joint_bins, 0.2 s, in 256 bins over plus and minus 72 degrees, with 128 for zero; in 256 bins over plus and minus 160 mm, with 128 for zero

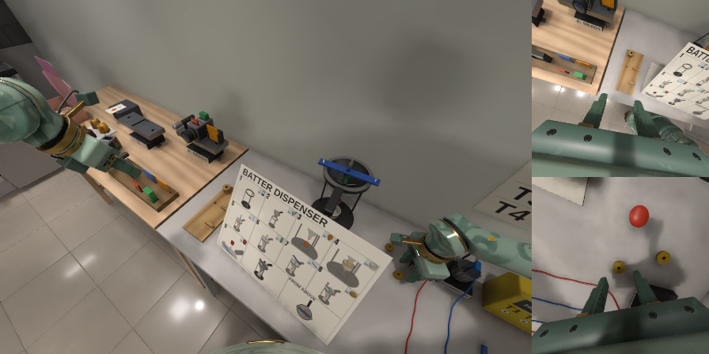R joints 30 68 -65 99 -138 72 -71, 328 -409 903, 0 0 -100, 99 -11 0, 44. L joints 67 72 -61 116 106 -86 37, 455 314 1193, 36 -23 -90, -51 -86 2, 46. Torso joints 500. Base. Head 0 47. Camera 104 -1 1538, 68 0 -73, -1 -100 0

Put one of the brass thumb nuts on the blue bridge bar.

128 127 128 127 128 127 128 101 128 128 128 128 128 128 128 106 128 128 128 128 128 128
